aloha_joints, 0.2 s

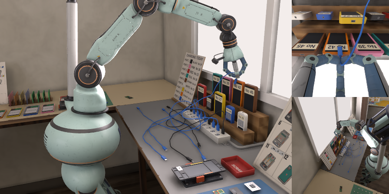R joints 20 31 75 8 52 -79, 610 -205 237, 29 -3 -96, 55 82 14, 1, tips 0 -9 133, 8 6 134, -6 4 131. Torso joints 298. Base. Camera -208 -1157 515, 34 89 -29, 93 -37 -4
[0.356, 0.541, 1.310, 0.142, 0.906, -1.383, 0.01, 0.000, -0.009, 0.133, 0.008, 0.006, 0.134, -0.006, 0.004, 0.131, 0.298, 0.000, 0.000, 0.000]

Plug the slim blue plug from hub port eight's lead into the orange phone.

[0.360, 0.513, 1.375, 0.172, 0.805, -1.412, 0.00, 0.000, -0.006, 0.131, 0.003, 0.002, 0.130, -0.005, 0.003, 0.130, 0.298, 0.000, 0.000, 0.000]
